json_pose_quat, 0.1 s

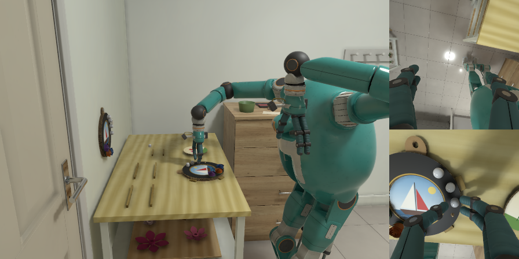R 460 -276 42, 0 0 -100, 2 -100 0, 20, tips 0 -19 145, 12 19 146, -12 18 146. L 307 321 314, -1 0 -100, 0 -100 0, 126, tips 0 75 145, 12 -74 147, -12 -74 147. Base. Camera 786 1139 619, -20 -94 -28, -98 21 0
{"right": {"position": [0.460, -0.276, 0.042], "rotation": [0.001, 1.000, 0.011, 0.000], "gripper": 0.020, "thumb": [0.000, -0.019, 0.145], "index": [0.012, 0.019, 0.146], "middle": [-0.012, 0.018, 0.146]}, "left": {"position": [0.307, 0.321, 0.314], "rotation": [0.000, -1.000, -0.002, 0.005], "gripper": 0.126, "thumb": [0.000, 0.075, 0.145], "index": [0.012, -0.074, 0.147], "middle": [-0.012, -0.074, 0.147]}, "base": [0.000, 0.000, 0.000]}

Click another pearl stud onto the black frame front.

{"right": {"position": [0.459, -0.276, 0.034], "rotation": [0.001, 1.000, 0.011, -0.001], "gripper": 0.021, "thumb": [0.000, -0.019, 0.146]}}
